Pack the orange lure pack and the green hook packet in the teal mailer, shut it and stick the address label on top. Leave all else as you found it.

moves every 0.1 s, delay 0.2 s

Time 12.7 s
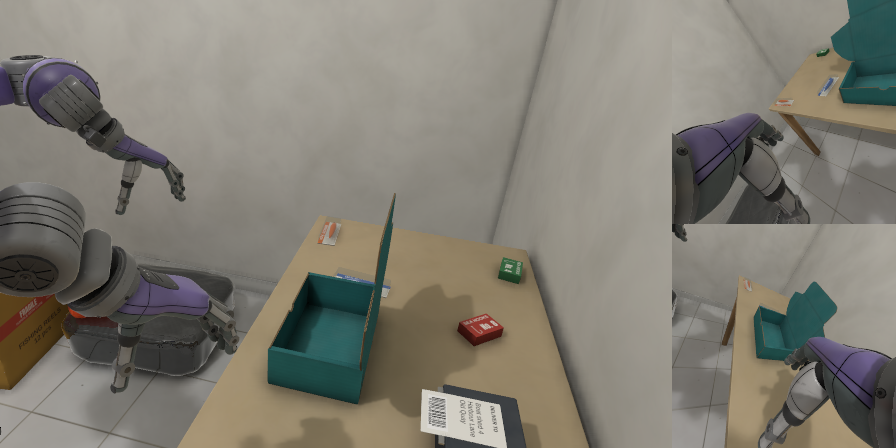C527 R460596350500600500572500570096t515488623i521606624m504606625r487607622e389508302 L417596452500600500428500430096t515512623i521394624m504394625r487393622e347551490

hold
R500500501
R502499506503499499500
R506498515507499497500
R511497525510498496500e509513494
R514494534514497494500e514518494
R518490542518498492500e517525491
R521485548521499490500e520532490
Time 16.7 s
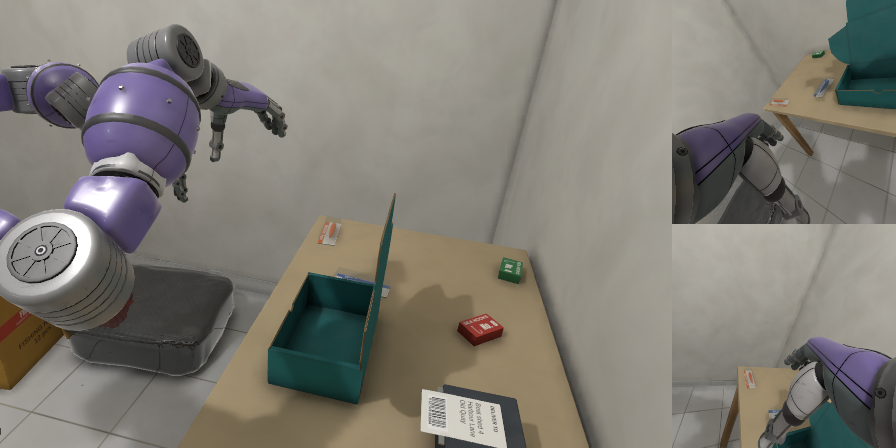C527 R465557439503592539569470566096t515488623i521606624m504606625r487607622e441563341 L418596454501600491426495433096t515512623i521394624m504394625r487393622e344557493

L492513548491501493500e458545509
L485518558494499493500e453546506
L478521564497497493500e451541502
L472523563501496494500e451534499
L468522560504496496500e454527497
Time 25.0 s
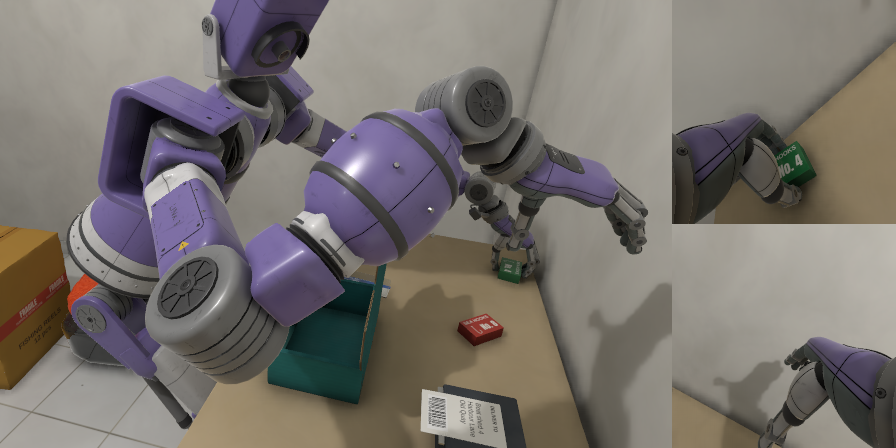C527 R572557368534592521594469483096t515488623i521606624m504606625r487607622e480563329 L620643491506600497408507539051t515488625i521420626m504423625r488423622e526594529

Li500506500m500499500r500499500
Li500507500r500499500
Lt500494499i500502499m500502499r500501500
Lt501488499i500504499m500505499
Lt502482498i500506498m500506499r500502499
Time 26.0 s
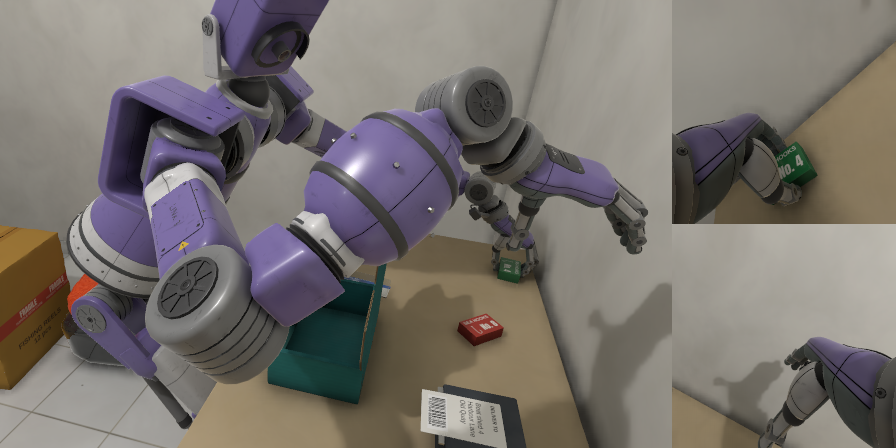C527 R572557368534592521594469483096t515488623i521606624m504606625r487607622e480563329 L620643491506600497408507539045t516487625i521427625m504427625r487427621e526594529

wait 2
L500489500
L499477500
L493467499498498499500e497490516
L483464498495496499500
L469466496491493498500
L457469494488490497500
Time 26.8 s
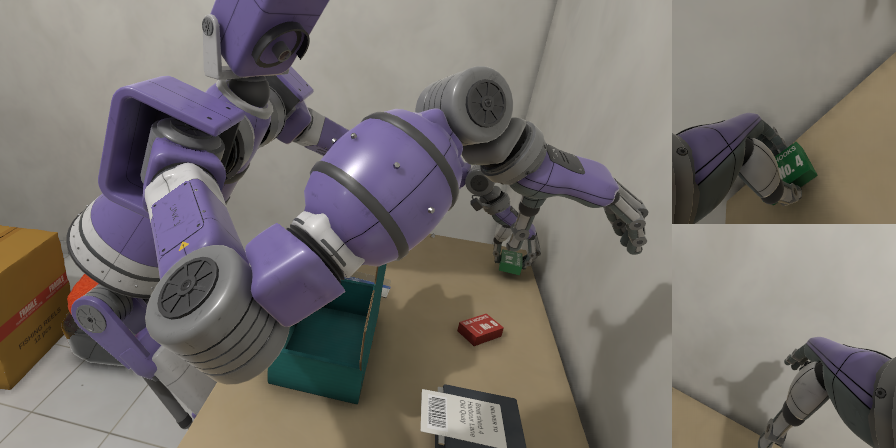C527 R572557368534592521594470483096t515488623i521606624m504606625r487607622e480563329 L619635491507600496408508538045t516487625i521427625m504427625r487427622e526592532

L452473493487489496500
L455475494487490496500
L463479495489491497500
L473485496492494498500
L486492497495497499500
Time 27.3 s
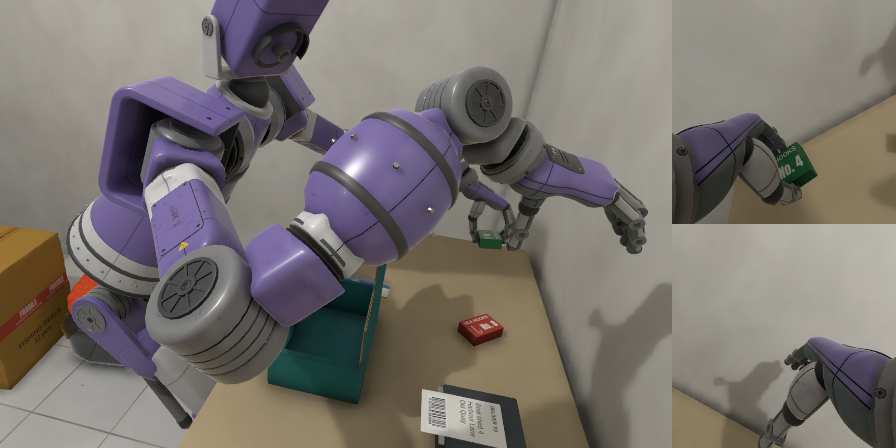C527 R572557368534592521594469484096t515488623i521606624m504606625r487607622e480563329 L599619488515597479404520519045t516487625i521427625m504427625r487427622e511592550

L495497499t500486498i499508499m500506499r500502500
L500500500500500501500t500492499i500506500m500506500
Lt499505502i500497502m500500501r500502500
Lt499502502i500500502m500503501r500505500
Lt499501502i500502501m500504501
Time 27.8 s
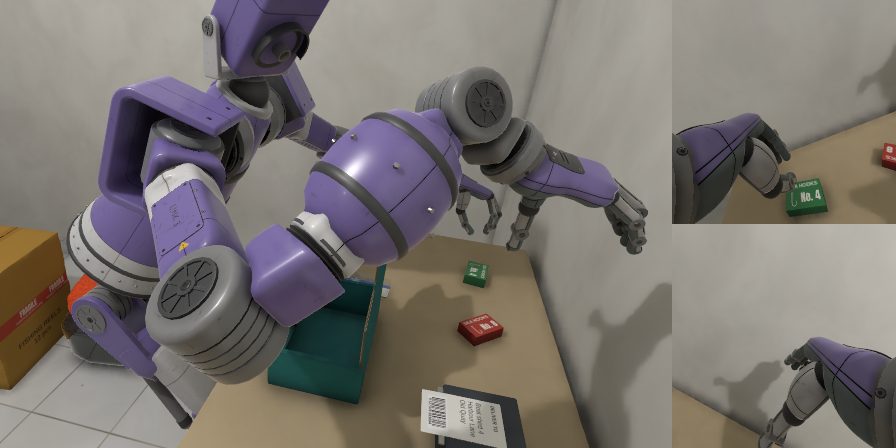C527 R572557368534592521594469483096t515488623i521606624m504606625r487607622e480563329 L592615486519594473403523512019t516469622i521438624m504434624r488429621e506591554

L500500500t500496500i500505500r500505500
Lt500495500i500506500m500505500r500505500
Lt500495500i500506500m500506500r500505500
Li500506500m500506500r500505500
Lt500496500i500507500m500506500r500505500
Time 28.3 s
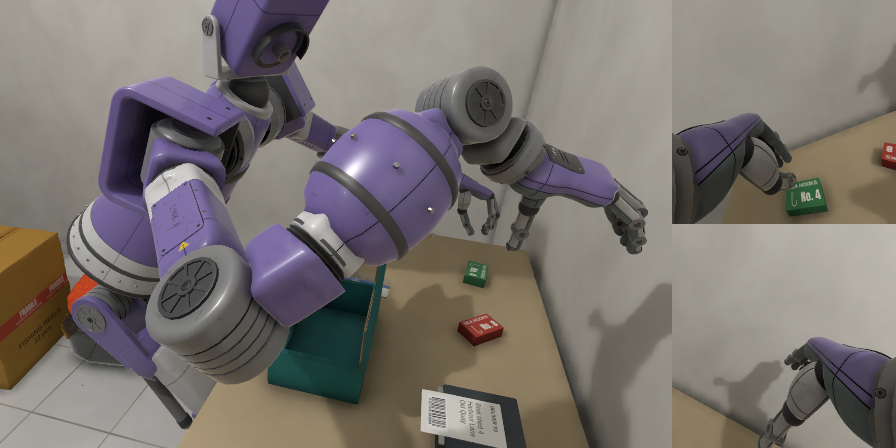C527 R572557368534592520594469483096t515488623i521606624m504606625r487607622e480563329 L592615486518594473403522512015t515469624i521441626m504439626r488435621e506591554

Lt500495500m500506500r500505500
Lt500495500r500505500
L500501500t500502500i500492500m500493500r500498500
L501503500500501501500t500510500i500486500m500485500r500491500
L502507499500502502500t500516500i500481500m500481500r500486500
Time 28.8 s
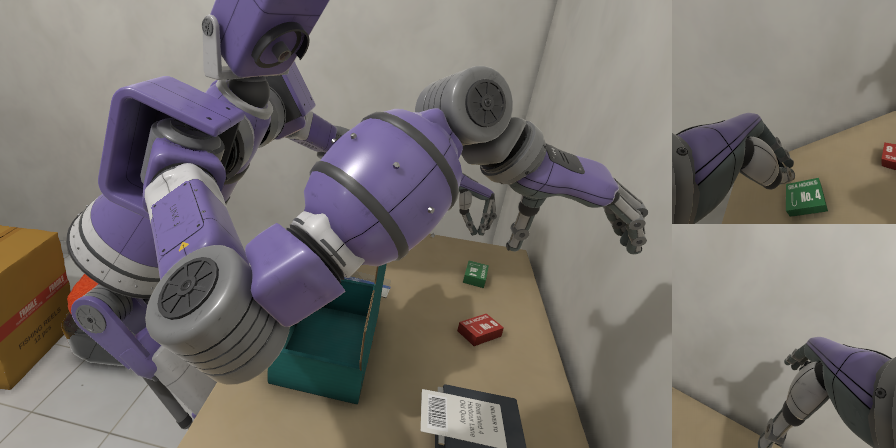C527 R572557368534592521594469483096t515488623i521606624m504606625r487607622e480563329 L592615486518594473403522512000t515463625i521449626m504448626r488443622e506591554

L503509499499503502500t500518500i500480500m500481500r500483500
L503511499499504503500t500519500i500481500m500486500r500483500
L504512499499505503500t500519500i500481500m500484500r500486501
L504512498499505503500t500519499i500482499m500482499r500481500
L504513498499505504500t500516499i500485499m500482499r500483500
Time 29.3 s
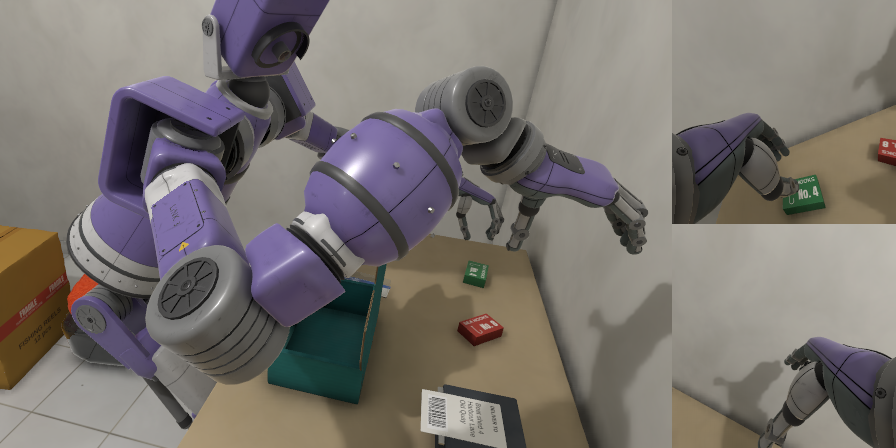C527 R572557368534592521594469483096t515488623i521606624m504606625r487607622e480563329 L593618486514595472403519516042t515481625i521424626m504424626r487425622e507592553

L503513499500505504500
L504513499500504503500t500505500
L504512498499504503500
L503512498499504503500
L503512499500504503500
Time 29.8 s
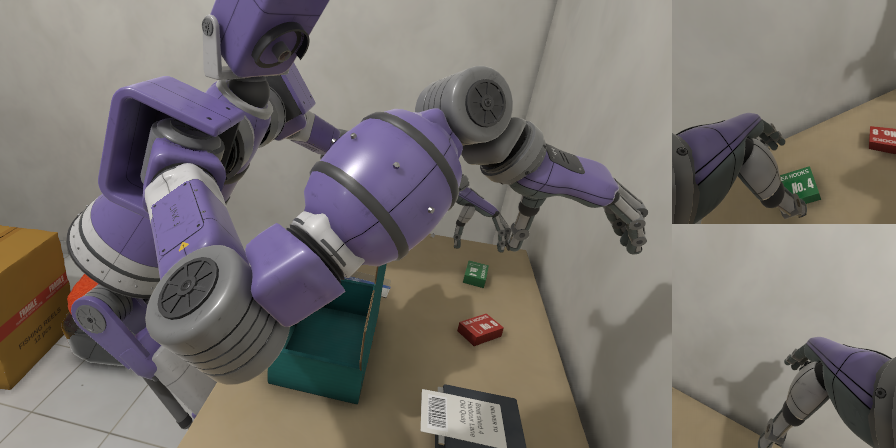C527 R572557368534592520594469483096t515488623i521606624m504606625r487607622e480563329 L594625485505595470404513525084t515503624i521404625m504403625r487403622e509593550

L503511499500504503500
L503508499499503503500
L502506500500502502500
L501504500500502501500
hold
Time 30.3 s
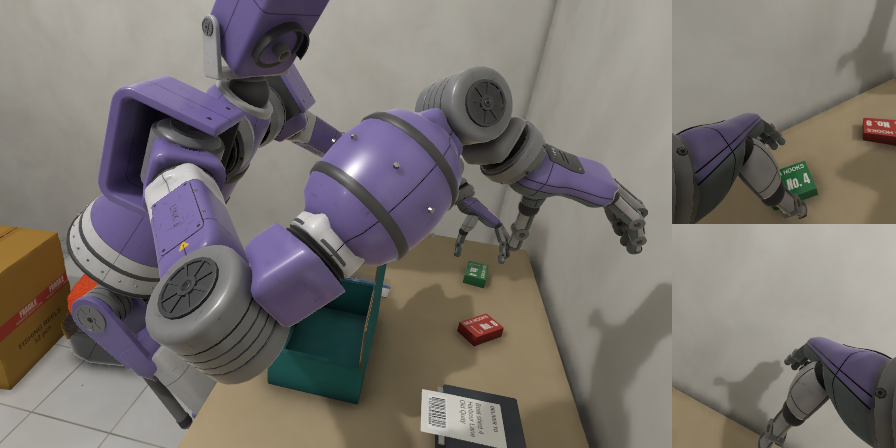C527 R572557368534592520594469483096t515488623i521606624m504606625r487607622e480563329 L596631484497595468405508531085t515503624i521404625m504403625r487403622e511594547

L500501500500500500500
hold
hold
hold
L500507500500499500500t500495500i500505500m500505500r500504500
L500515501t500494500m500506500
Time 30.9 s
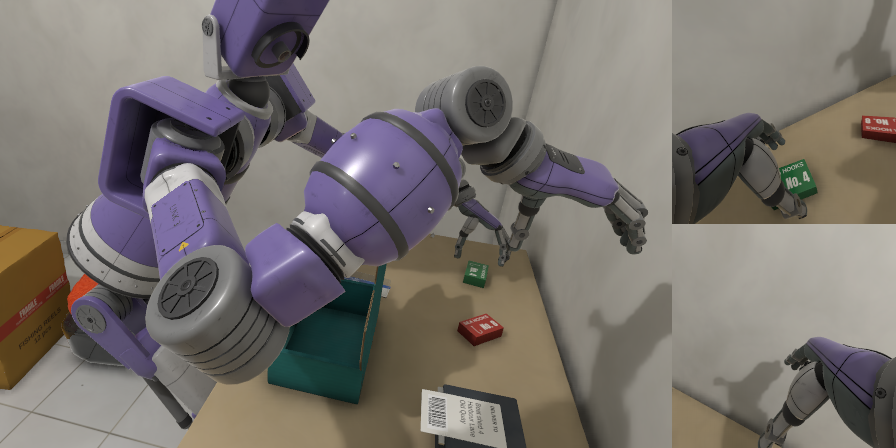C527 R572557368534592521594469483096t515488623i521606624m504606625r487607622e480563329 L596632484496595469406507533085t515503624i521404625m504403625r487403622e512594547

L499519500500499500500t500494500i500506500r500504500
L500517500t500495500i500506500m500506500r500504500
L500515500t500494500i500506500m500505500r500504500
L500514501i500506500m500505500r500504500
L500509500t500495500i500505500m500505500r500504500
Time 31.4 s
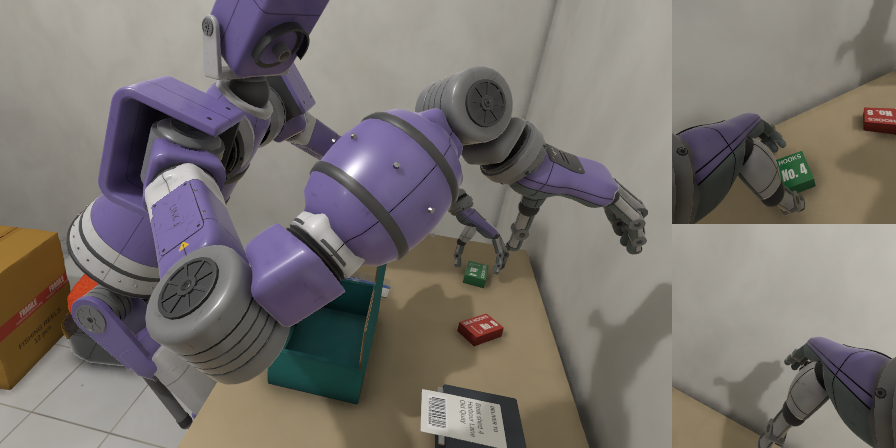C527 R572557368534592521594469483096t515488623i521606624m504606625r487607622e480563329 L596639484496595469405507531072t515497624i521411625m504409625r487408622e511597546

Lt500495500i500505500m500505500r500505500
Lt500495500i500505500m500505500
L500500500t500495500i500505500m500505500r500505500
Lt500496500i500505500m500505500r500505500
Lt500496500i500505500m500504500r500505500
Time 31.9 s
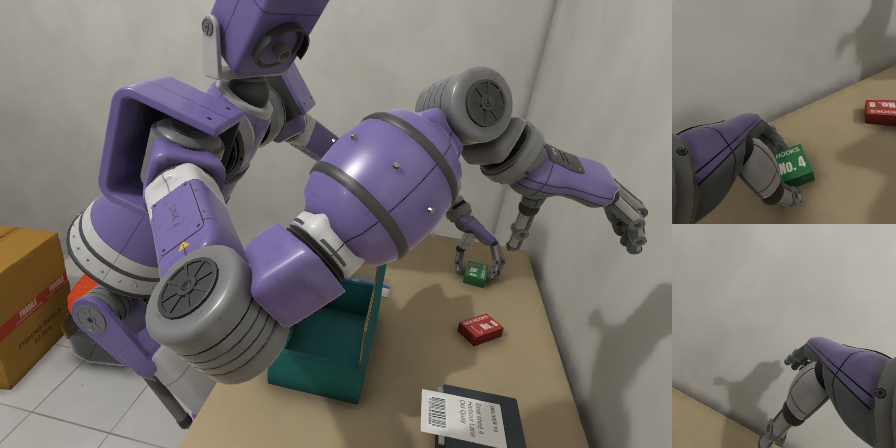C527 R572557368534592521594469483096t515488623i521606624m504606625r487607622e480563329 L596642484496595469405507531056t515489624i521419625m504417625r488415622e510598545

Lt500496500i500505500m500504500r500505500
Lt500501500i500499500m500504500r500505500
Lt499500500i500501500m500499500r500506500
Lt500494500i500503500m501500500r500506500
Lt500487499i500507499m500502500r500502499
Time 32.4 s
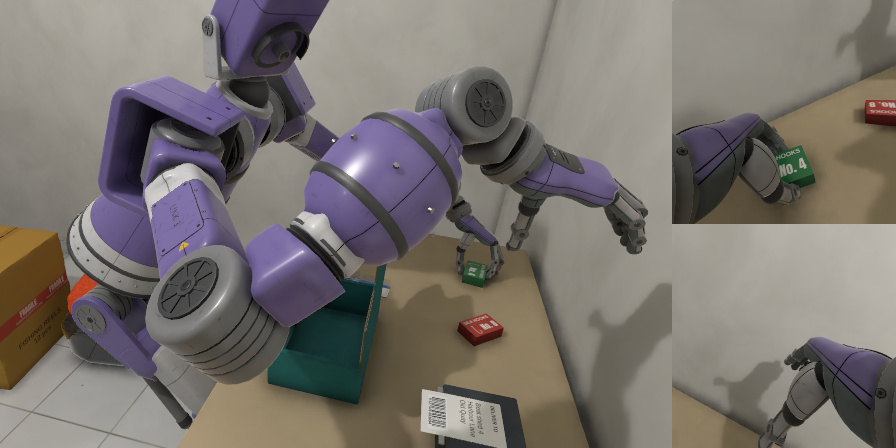C527 R572557368534592521594469483096t515488623i521606624m504606625r487607622e480563329 L596642484497595469405507531048t515486624i521424625m504423625r488422622e510598545

Lt501484498i500508499m500504499r500503499
Lt500485498
Lt500484497i500510498m500504499
Lt500485498
hold
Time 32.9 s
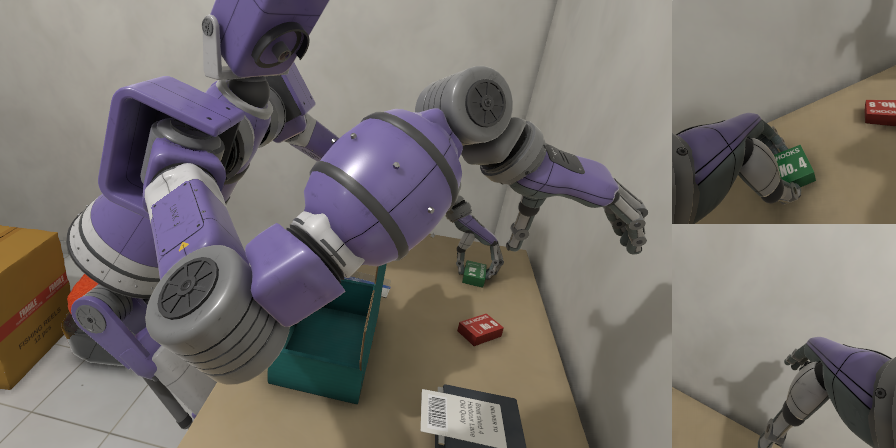C527 R572557368534592521594469483096t515488623i521606624m504606625r487607622e480563329 L596643484496595469405507531045t516485625i521425625m504424625r487424621e510598545

L500498500i500509499
L500488500
L500476500
L500465500
L500459500
L500462500
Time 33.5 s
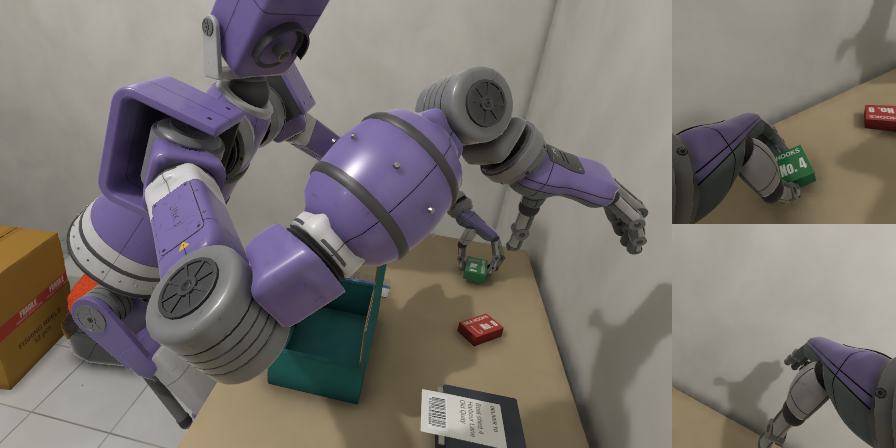C527 R572557368534592521594469483096t515488623i521606624m504606625r487607622e480563329 L596638484496595469405507531045t516485625i521425625m504424625r487424621e511597546

L500469500e506486505
L500482500
hold
L500500500
Lt499485498
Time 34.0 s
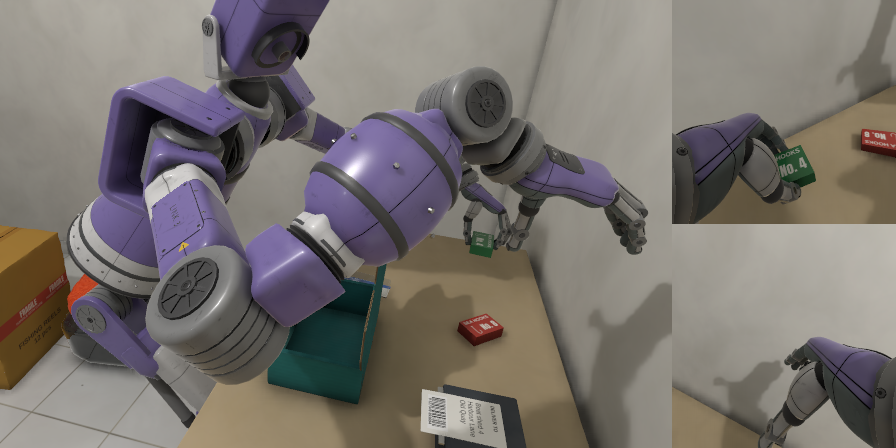C527 R572557368534592521594469483096t515488623i521606624m504606625r487607622e480563329 L596621484497595469405507531045t516485625i521425625m504424625r487424621e513590549

hold
B494499500
B485497499
B473494497
B462492496
B453490496
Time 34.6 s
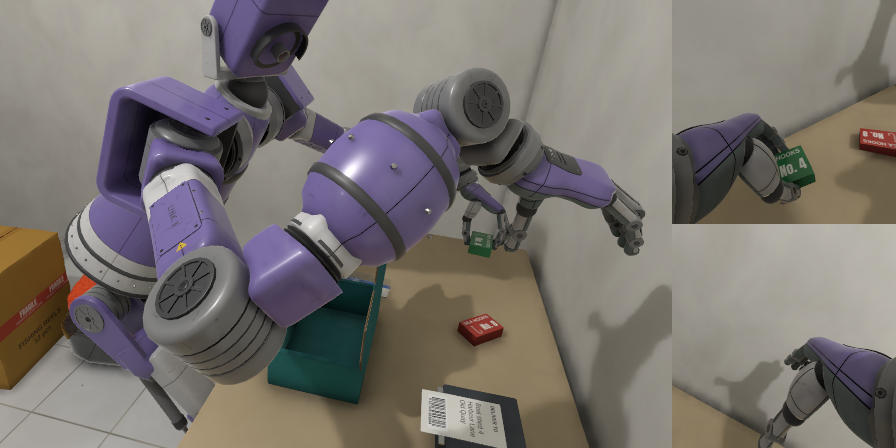C527 R571558368533592520594470483096t515488623i521606624m504606625r487607622e477563329 L594622484496595469405507531045t515485625i521425625m504424625r487424621e511590548

B446488496
B439487495
B435487494
B433486494
B433486494
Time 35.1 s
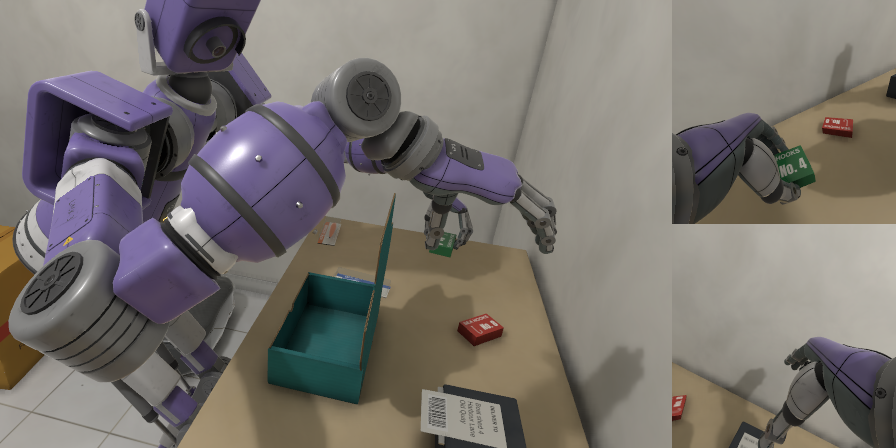C527 R543557365534592520594470482096t515488623i521606624m504606625r487607622e449563328 L568622481496595469406507533045t515485625i521425625m504424625r487424621e487590546

B434486494
B438487495
B443488495
B450490496
B459492496
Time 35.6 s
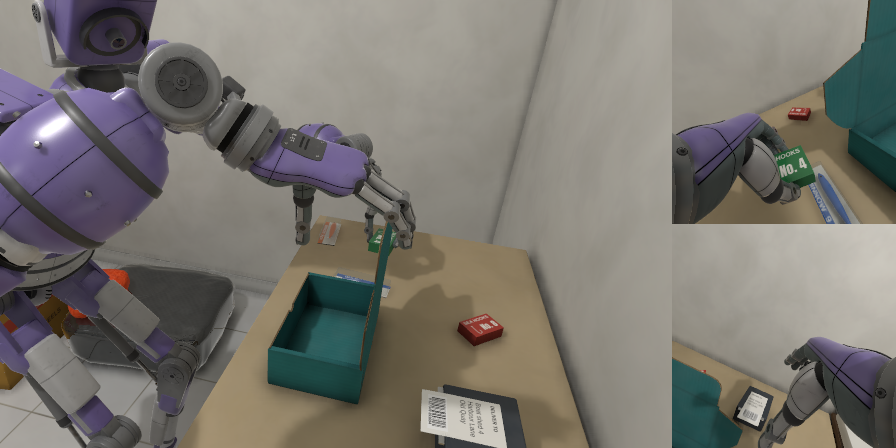C527 R505557361534592519593469480096t515488623i521606624m504606625r487607622e412563327 L533621477496595469407507535045t515485625i521425625m504424625r487424621e454590544

B470494498
B480495498
B491498499
hold
hold
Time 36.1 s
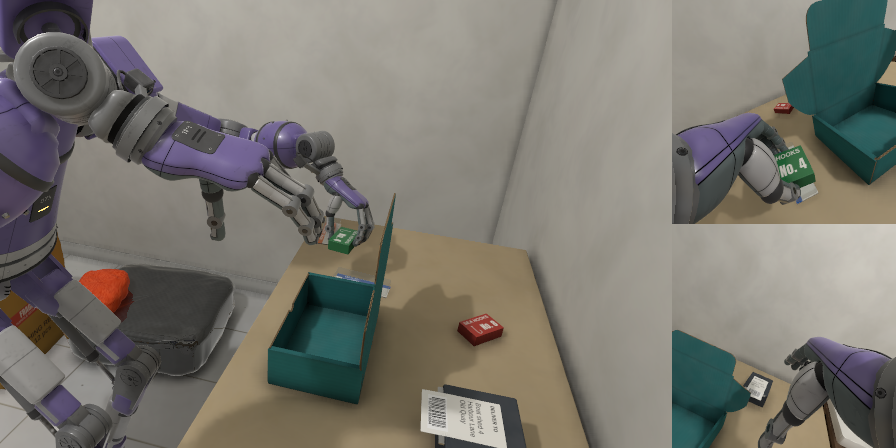C527 R484557360535592519593469479096t515488623i521606624m504606625r487607622e390563326 L513621476495595469407507536045t515485625i521425625m504424625r487424621e434590544

hold
hold
hold
hold
hold
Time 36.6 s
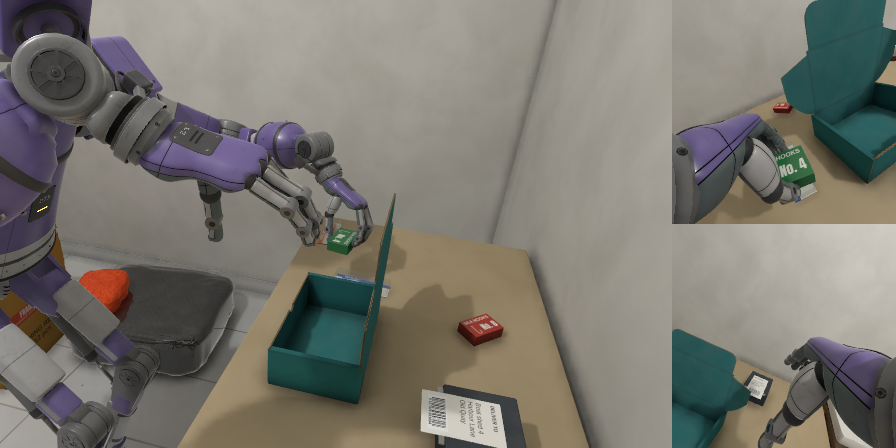C527 R484557360535592519593469479096t515488623i521606624m504606625r487607622e389563326 L513621476495595469407507536045t515485625i521425625m504424625r487424621e434590544

R499512501500500501500 L499498486500499500500
R499526502500501502500 L498495470500498500500
R499541503500501503500 L496493453500498500500
R499549503501501503500 L496491444500497500500
R498556504501502503500 L495491438500496500500
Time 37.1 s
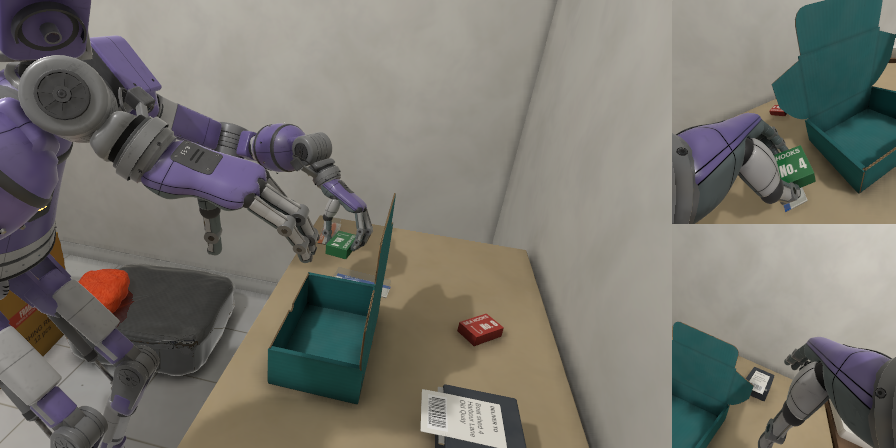C527 R483564361533593519593471478096t515488623i521606624m504606625r487607622e388565326 L512620468495595469406507534045t515485625i521425625m504424625r487424621e436592541

R497555504500502503500 L495490438500496500500
R497554505500501504500 L495491438500497500500
R498551504500501504500e493512501 L495491438500497500500
R499543504501501503500e494510501 L493492436500497500500
R499530502500501502500 L492494438500496499500
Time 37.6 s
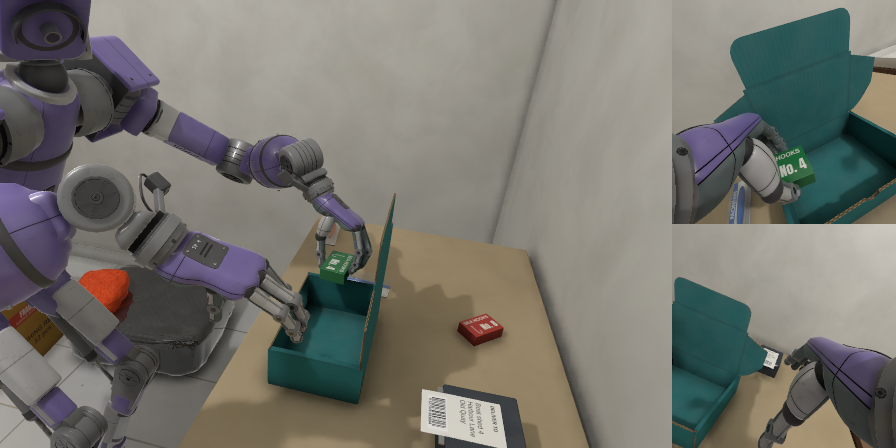C527 R482593363527594519594477475096t515488623i521606624m504606625r487607622e381573326 L509616436497595468404506529045t515485625i521425625m504424625r487424621e446596520

R499516501500501501500 L490496439500496499500e509496449
L489499442500497500500e506495451
L492505458500498500500e502498464
R500500500 L496512476
L498510490
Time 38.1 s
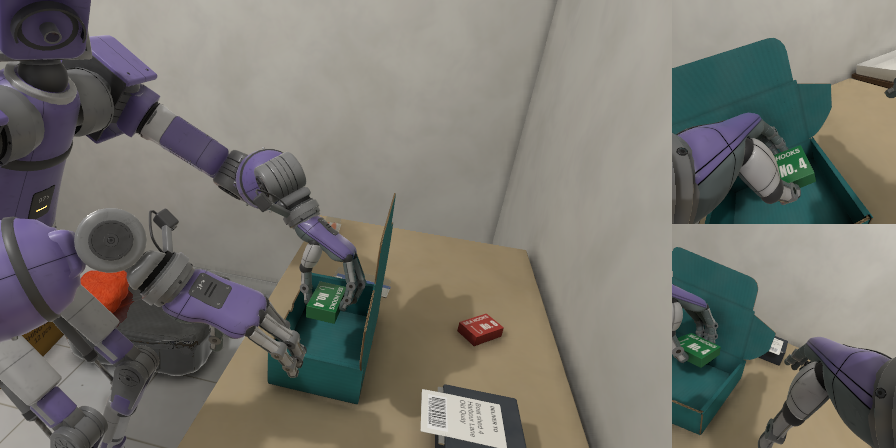C527 R481604364525595518594480474096t515488623i521606624m504606625r487607622e380577327 L504614404499595469403506523045t515485625i521425625m504424625r487424621e452595492

hold
hold
hold
L502500512500507500500
L503501524500516500500
